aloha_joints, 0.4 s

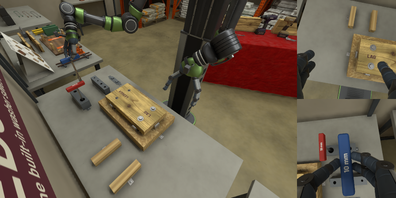R joints 29 25 84 49 -103 66, 648 -405 1108, 45 1 -89, 0 -100 -1, 17, tips 0 -19 145, 12 16 147, -12 16 147. L joints 18 -10 133 46 -101 85, 458 246 1132, 46 4 -89, 9 -100 0, 120, tips 0 70 145, 12 -68 147, -12 -68 147. Torso joints 812. Base. Camera 834 429 1525, -49 -47 -73, -71 71 2
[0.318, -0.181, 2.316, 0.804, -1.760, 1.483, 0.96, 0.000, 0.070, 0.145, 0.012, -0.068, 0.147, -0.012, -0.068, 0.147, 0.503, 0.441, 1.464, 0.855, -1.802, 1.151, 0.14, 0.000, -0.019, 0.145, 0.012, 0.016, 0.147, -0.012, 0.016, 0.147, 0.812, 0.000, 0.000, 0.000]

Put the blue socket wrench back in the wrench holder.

[0.320, -0.183, 2.320, 0.805, -1.761, 1.482, 0.95, 0.000, 0.070, 0.145, 0.012, -0.068, 0.147, -0.012, -0.068, 0.147, 0.474, 0.603, 1.187, 0.831, -1.701, 1.073, 0.02, 0.000, -0.010, 0.142, 0.012, 0.008, 0.144, -0.012, 0.008, 0.144, 0.813, 0.000, 0.000, 0.000]
